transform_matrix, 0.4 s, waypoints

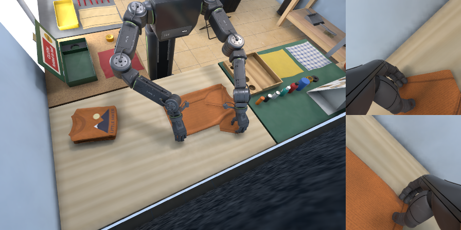R 657 -202 13, 0 0 -100, 100 1 0, 27, tips 12 20 104, 17 59 105, 3 59 105, -11 60 102, -23 61 91. L 738 103 13, 0 0 -100, -100 -1 0, 32, tips 12 -17 104, 18 -61 105, 4 -62 105, -10 -62 103, -23 -64 91. Base. Camera 907 -431 819, -40 26 -88, 41 91 8
right matrix: -0.007 1.000 0.003 0.657 1.000 0.007 0.004 -0.202 0.004 0.004 -1.000 0.013; gripper: 0.027; thumb: 0.012 0.020 0.104; index: 0.017 0.059 0.105; middle: 0.003 0.059 0.105; ring: -0.011 0.060 0.102; little: -0.023 0.061 0.091
left matrix: 0.006 -1.000 0.003 0.738 -1.000 -0.006 -0.005 0.103 0.005 -0.003 -1.000 0.013; gripper: 0.032; thumb: 0.012 -0.017 0.104; index: 0.018 -0.061 0.105; middle: 0.004 -0.062 0.105; ring: -0.010 -0.062 0.103; little: -0.023 -0.064 0.091
base: 0.000 0.000 0.000

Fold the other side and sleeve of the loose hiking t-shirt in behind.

right matrix: -0.007 1.000 0.005 0.658 1.000 0.007 0.004 -0.202 0.004 0.005 -1.000 0.010; gripper: 0.015; thumb: 0.013 0.025 0.104; index: 0.017 0.053 0.105; middle: 0.003 0.050 0.106; ring: -0.011 0.052 0.102; little: -0.024 0.053 0.092
left matrix: 0.006 -1.000 0.000 0.737 -1.000 -0.006 -0.004 0.104 0.004 0.000 -1.000 0.010; gripper: 0.017; thumb: 0.012 -0.025 0.105; index: 0.018 -0.053 0.106; middle: 0.004 -0.054 0.105; ring: -0.010 -0.052 0.103; little: -0.024 -0.054 0.091
